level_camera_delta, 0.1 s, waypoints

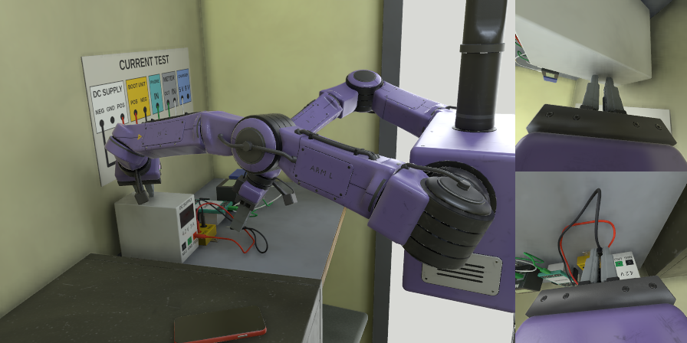R -67 434 1006, -43 89 14, -30 0 -95, 8. L -289 349 1038, -8 72 69, -100 -2 -10, 13. Base. Camera 512, -1 29 96, 100 5 0

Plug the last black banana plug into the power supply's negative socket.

R485506492500500500492 L500522500496501498501 B500500500
